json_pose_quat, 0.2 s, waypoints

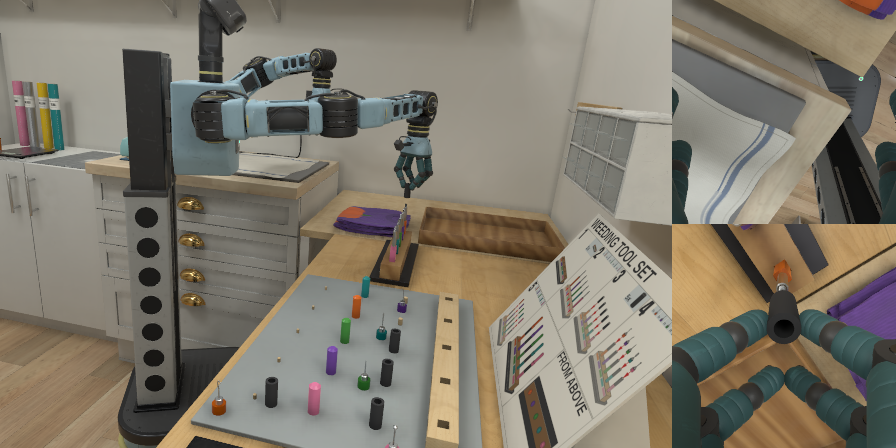R 607 -119 195, 0 0 -100, -53 85 0, 13, tips 19 -14 131, 19 15 131, -19 8 129, -19 -8 129. L 393 225 299, 0 0 -100, 0 -100 0, 112, tips 19 66 131, 19 -66 131, -19 -66 131, -19 66 131. Base. Camera 106 -1357 466, 22 93 -29, 98 -21 6
{"right": {"position": [0.607, -0.119, 0.195], "rotation": [0.001, -0.277, 0.961, 0.000], "gripper": 0.013, "thumb": [0.019, -0.014, 0.131], "index": [0.019, 0.015, 0.131], "middle": [-0.019, 0.008, 0.129], "ring": [-0.019, -0.008, 0.129]}, "left": {"position": [0.393, 0.225, 0.299], "rotation": [0.001, 1.000, 0.000, -0.001], "gripper": 0.112, "thumb": [0.019, 0.066, 0.131], "index": [0.019, -0.066, 0.131], "middle": [-0.019, -0.066, 0.131], "ring": [-0.019, 0.066, 0.131]}, "base": [0.000, 0.000, 0.000]}

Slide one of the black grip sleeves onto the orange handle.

{"right": {"position": [0.606, -0.120, 0.194], "rotation": [-0.002, -0.281, 0.960, 0.000], "gripper": 0.000, "thumb": [0.019, -0.012, 0.130], "index": [0.019, 0.011, 0.130], "middle": [-0.019, 0.010, 0.130], "ring": [-0.019, -0.010, 0.130]}, "left": {"rotation": [0.000, 1.000, 0.000, -0.001]}, "base": [0.000, -0.001, 0.000]}
